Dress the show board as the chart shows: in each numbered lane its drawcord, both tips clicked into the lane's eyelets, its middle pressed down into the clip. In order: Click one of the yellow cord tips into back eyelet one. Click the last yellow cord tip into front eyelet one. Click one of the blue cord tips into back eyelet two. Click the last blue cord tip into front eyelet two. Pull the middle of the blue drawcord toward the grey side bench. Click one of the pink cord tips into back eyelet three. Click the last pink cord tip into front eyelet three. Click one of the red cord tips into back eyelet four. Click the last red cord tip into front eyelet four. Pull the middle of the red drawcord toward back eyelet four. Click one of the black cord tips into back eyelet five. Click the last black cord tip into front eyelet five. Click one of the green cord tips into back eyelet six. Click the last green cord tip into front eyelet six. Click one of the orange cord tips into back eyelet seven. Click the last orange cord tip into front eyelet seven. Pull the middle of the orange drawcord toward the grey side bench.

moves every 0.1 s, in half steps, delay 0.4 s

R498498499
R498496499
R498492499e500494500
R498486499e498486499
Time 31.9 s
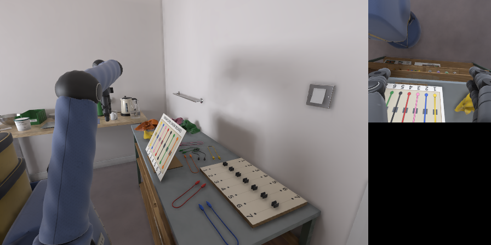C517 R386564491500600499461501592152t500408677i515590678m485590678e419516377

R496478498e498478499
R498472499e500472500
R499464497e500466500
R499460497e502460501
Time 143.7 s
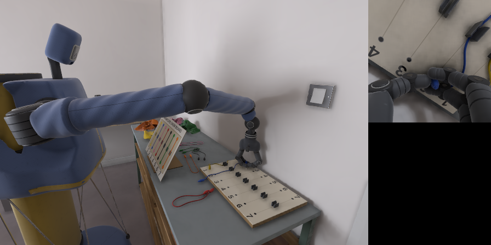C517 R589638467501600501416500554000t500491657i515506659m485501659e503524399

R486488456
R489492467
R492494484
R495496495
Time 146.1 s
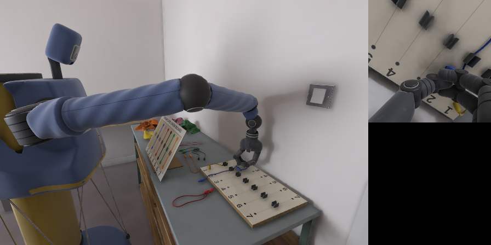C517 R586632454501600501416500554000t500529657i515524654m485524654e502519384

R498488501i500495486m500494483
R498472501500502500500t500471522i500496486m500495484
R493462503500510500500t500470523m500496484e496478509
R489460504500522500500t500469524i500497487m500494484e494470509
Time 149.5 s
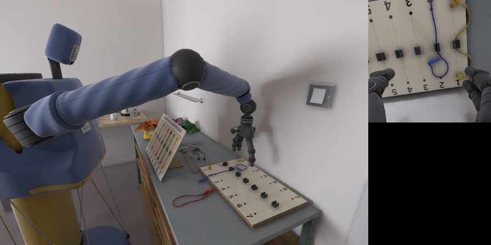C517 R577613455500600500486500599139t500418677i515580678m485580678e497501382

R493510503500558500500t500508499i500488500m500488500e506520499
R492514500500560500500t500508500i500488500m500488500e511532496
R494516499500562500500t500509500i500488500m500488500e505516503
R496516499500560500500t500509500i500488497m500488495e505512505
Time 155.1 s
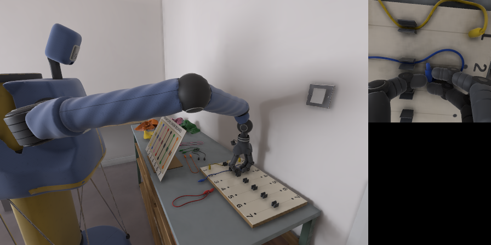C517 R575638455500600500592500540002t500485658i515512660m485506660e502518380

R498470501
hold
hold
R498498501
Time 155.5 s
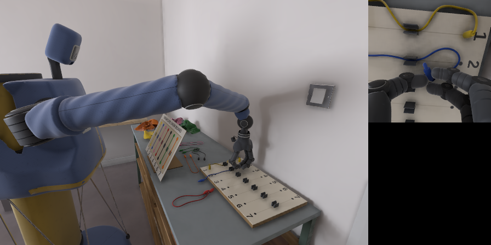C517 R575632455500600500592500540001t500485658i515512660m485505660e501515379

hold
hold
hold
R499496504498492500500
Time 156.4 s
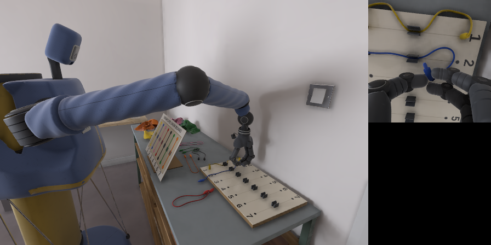C517 R575628456500600499590500544001t500485658i515512660m485505660e501513380

R504488519492438490500
R503488521494438490500e493474521
R503488521494440490500t500502499i500498499m500499499e491472519
R503486521495440488500e492474508
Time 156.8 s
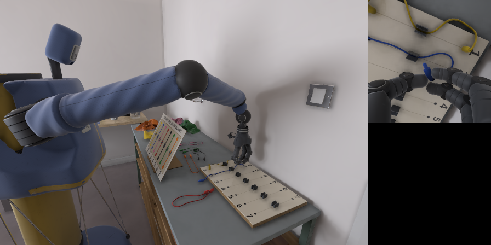C517 R576627459504600496573500569001t500485658i515512660m485505660e500509385

R503488521497438487500e494482492
R504490519497438487500i500497499e500504475
R502494519497440487500
R503498521497440485500
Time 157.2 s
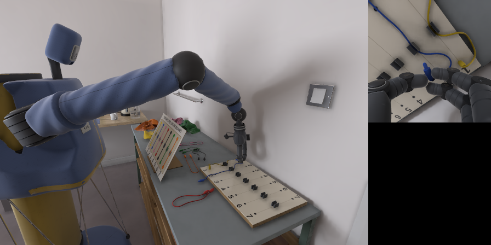C517 R578625463513599495535500594000t500486658i515512660m485505659e498502389

R503498523500440482500
R501498521503442480500
R502500519505442481500
R504502519504442482500e502528439
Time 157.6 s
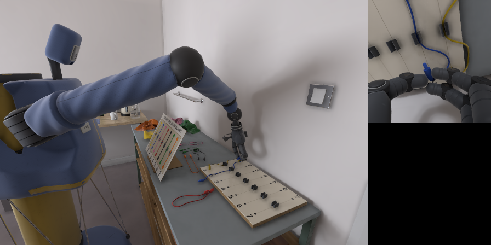C517 R579624467523597501491502600000t500486658i515512660m485505659e497499385

R504502519508442483500
R504502519510442482500
R506502518512442482500
R507506514514444483500
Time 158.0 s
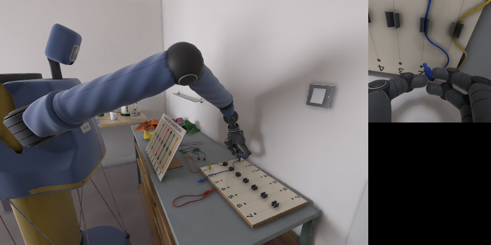C517 R580624471533593514450505587000t500486658i515512660m485504659e495497378

R511514507518450484500e502570422
R512518501522454485500e503584420
R514520495522460487500
R513516497521466489500
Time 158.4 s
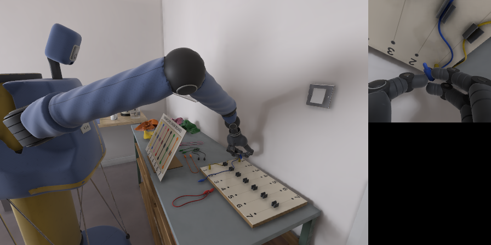C517 R582625476534588534420508559000t500486658i515512660m485504659e495502365

R508510500516476492500
R504508499511486496500
R500502500507492498500
Ri500498499
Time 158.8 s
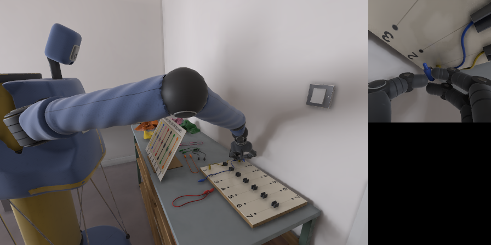C517 R584629477528578555406511532000t500486658i515512660m485504659e495514351

hold
hold
hold
hold
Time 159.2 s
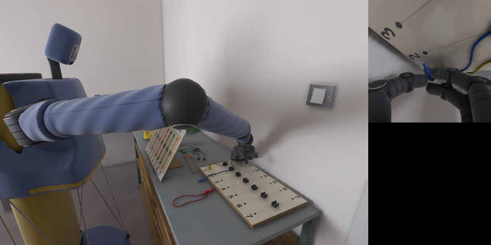C517 R585631477525574563404512523000t500486658i515512660m485504659e495521347

R500498500503500503500
R500498500504500507500
R500498500506500508500
R498498501507500506500
R498500500507498506500
R498500500507498506500
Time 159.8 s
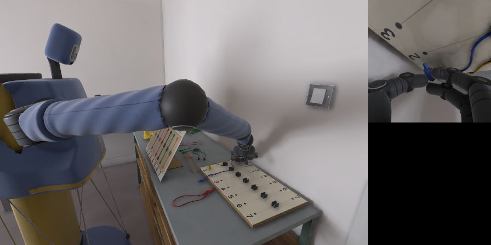C517 R585631476524573564404511524000t500486658i515512660m485504659e495522346

R498500500506498508500
R498498500507500506500
R500498502507498506500
R500500500507498506500
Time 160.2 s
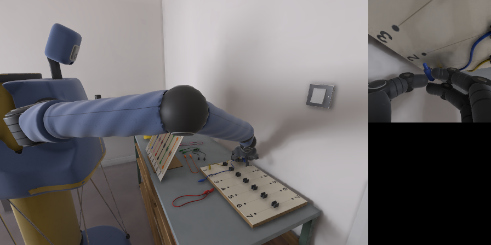C517 R586631476520571567403505524000t500486658i515512660m485504659e495525345

R498500500507498506500
R498500500507500506500
R498498500507500506500
R498500500507498504500
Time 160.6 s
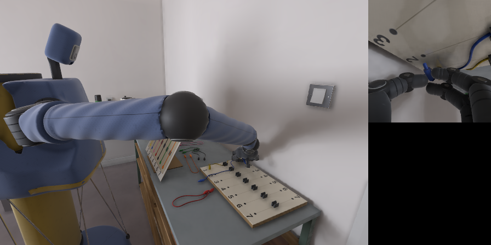C517 R586631476516569571403499523000t500486658i515512660m485504659e495528344

R501502496505498503500
R501504494503500503500
R501504494
R499506494502500500500
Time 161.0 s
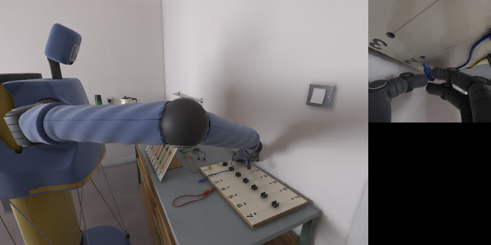C517 R586632476513566574403494522000t500486658i515512660m485504659e495531342

hold
hold
R498498501
hold
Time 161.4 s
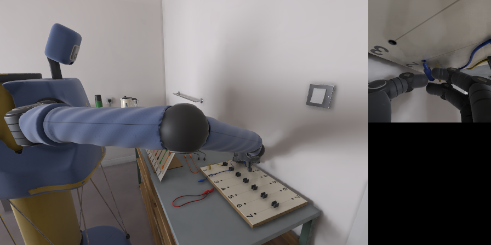C517 R586633475511564576403491521000t500486658i515512660m485504659e495534341

hold
R499498498499502498500
R499498494
R500496492499504498500
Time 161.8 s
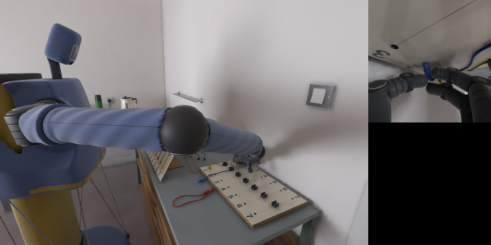C517 R586634474511563577403491521000t500486658i515512660m485504659e495535341

R500496490499504496500
R498496489499506496500
R498498489497506495500e497494495
R500498490497506495500
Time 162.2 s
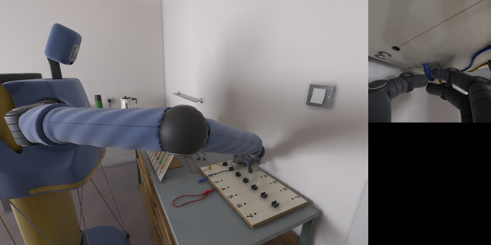C517 R586634473512564576403492522000t500486658i515512660m485504659e495535340

R500498490499504496500
R501498488499504496500
R498500489499504496500
R498502489497506495500i500496498
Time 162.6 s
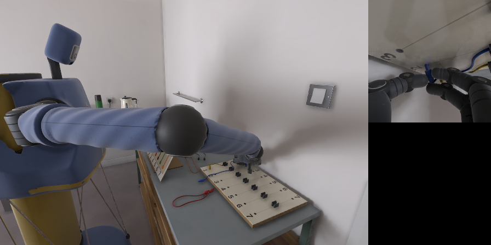C517 R587633471517564575403495526001t500486658i515512660m485505659e494533338

R498502491497506497500t500502499
R499504494489504502500m500500502
R500508498483500504500
R500510502480500507500
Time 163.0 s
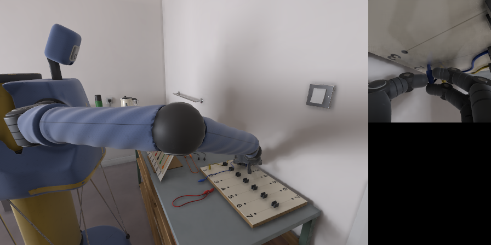C517 R587633469521564574404498529001t500486658i515513661m485504658e492532336

R499508506480500507500
R497510503478500507500
R497512503480500506500t500502499i500499500
R498516501485500505500
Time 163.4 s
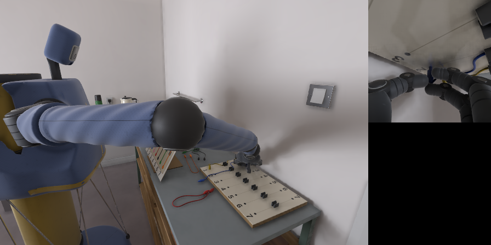C517 R587633467523569569405500531000t500486658i515512660m485502657e493529337

R498520501491496504500
R497516503495488503500
R497512503498482501500
R495512503498478500500
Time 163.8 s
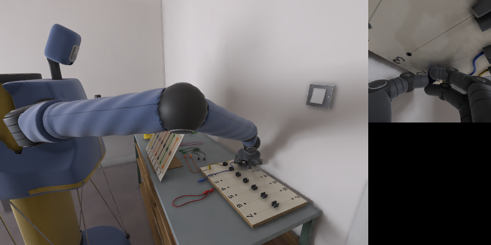C517 R588634468520578559405500531000t500486658i515509659m485501656e495522346

R495512503498478500500
R495512505498484501500
R495512505
hold
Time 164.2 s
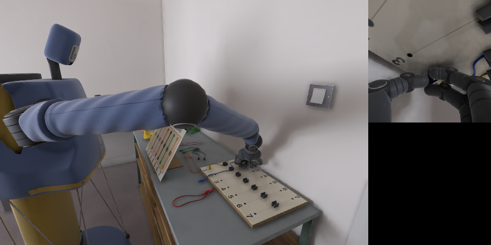C517 R588635468514580558403500524000t500487658i515509659m485501655e496521350

R495512503500500500500
hold
hold
R495508505
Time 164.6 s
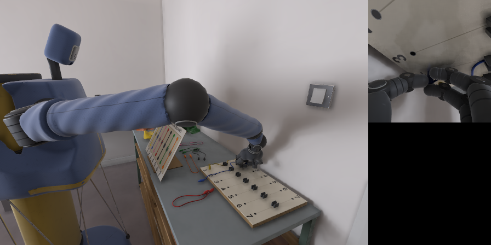C517 R587635468508581558401500514000t500486658i515509659m485500655e497521353

R495502505t500499500i500503500m500507505e504502509
R495498505t500494501i500509501m500515505e504496511
R495490505t500491501i500512501m500515504e502494509
R495476503m500517504e500494502
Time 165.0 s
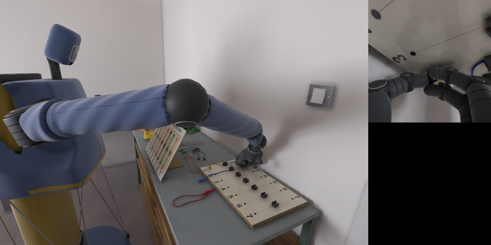C517 R587635468508581559401500514000t500486658i515509659m485500655e497521352

R496456501m500514502
R492436500498502500500m500507501
R482426498496506501500i500501500
R465434492491514502500
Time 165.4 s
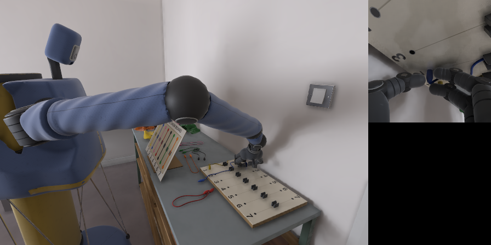C517 R587635468508581558401500514013t500480659i515518660m485513659e497519353

R446448483487522503500
R429468477480530506500e476444482
R418482472478534507500e478444491
R401490468474542512500e478446497
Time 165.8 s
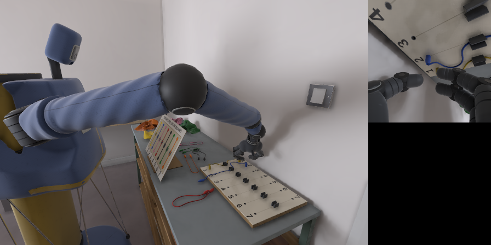C517 R585622467510582557401500517022t500477659i515521660m485522660e494512350

R388492461472548516500e480446506
R379490457471552520500e483446519
R379490455470554522500e487450528
R383492458474552525500e493462529
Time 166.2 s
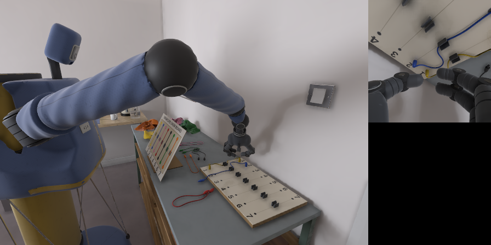C517 R570617461518589542408500539022t500477659i515521660m485522660e489500345

R392494462477548525500e496472526
R407500466482542524500e501484523
R423510471484536523500
R440526477488528518500
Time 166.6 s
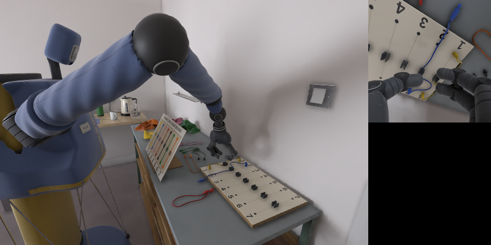C517 R545615451517597518429500571022t500477659i515521660m485522660e484489346

R452544485492522515500
R471546491495512511500
R487538495497506505500
R496518501
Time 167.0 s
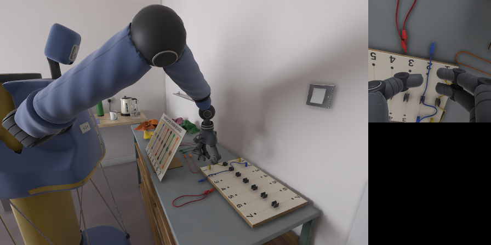C517 R527616443506600503453500588022t500477659i515521660m485522660e483484348

R495506503
hold
hold
R500510500
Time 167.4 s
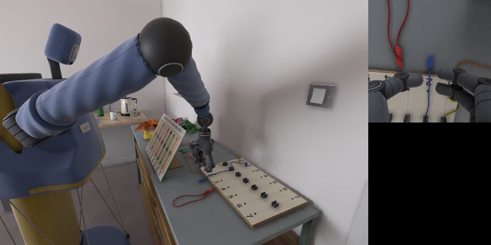C517 R522625441500600500460500592022t500477659i515521660m485522660e486490349

R498528501500502500500e509518504
R498546501500504500500e515530506
R498554501500506500500e519538507
R498554501e518540504
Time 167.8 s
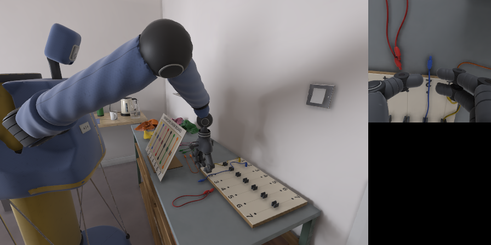C517 R522626441500600500460500592022t500477659i515521660m485522660e486490349

R498546501e514534501
R496536501500502498500e512528503
R498522501
R497510503
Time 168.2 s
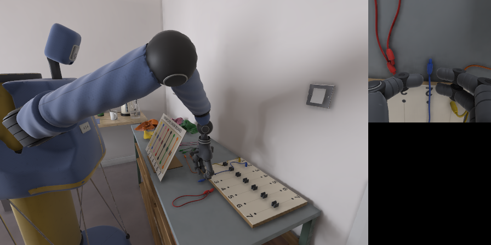C517 R522636441499600500463500593022t500477659i515521660m485522660e489495351

hold
R498498501
hold
Rm500499500
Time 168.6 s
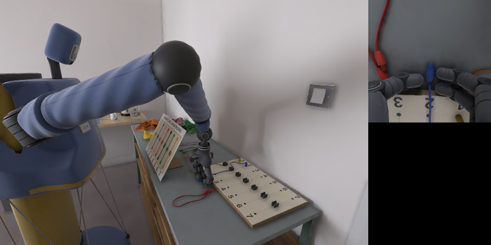C517 R522643441500600500464500593022t500477659i515521660m485522660e491500352

hold
Rt500505500i500496500m500496500
Ri500495500m500495500
Rt500505500i500495500m500495500
Rt500503500i500495500m500495500
Rt500503500i500495500m500495500
Rt500503500i500495500m500495500
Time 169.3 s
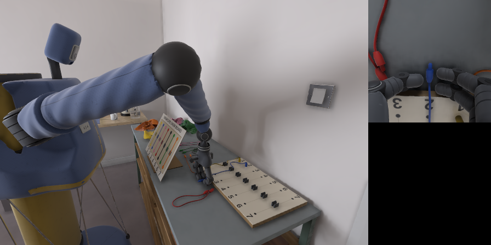C517 R522643441500600500464500593020t500478659i515521660m485521660e491501352

Rt500504500i500495500m500495500
Rt500499500i500500499m500495500
Ri500501499m500495500
Rt500498499m500495499
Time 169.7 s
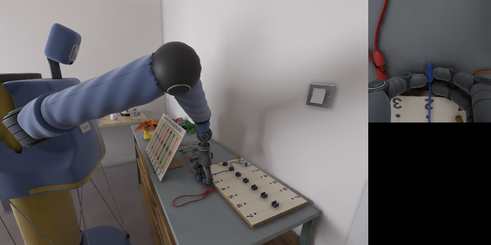C517 R522643441500600500464500593008t500483659i515514660m485514660e491501352

Rm500494499
Rt500501499m500499499
Rt500504498i500498499m500500499
Rt500504499m500500499
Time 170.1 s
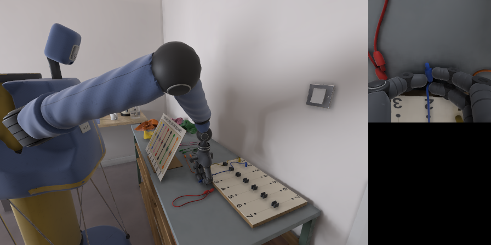C517 R522643441500600500464500593005t500484659i515513660m485509660e491501352

R500496502
R500490502
R498482501t500502499
R498476501
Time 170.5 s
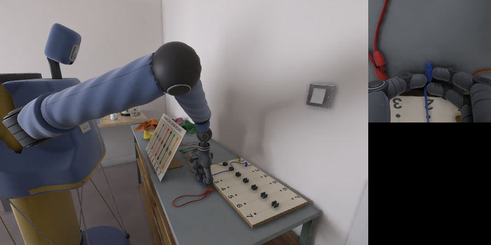C517 R522643441500600500464500593004t500484658i515514660m485506660e491501352

R498472501m500499500
R498464501
R498458501
R500460502i500498500
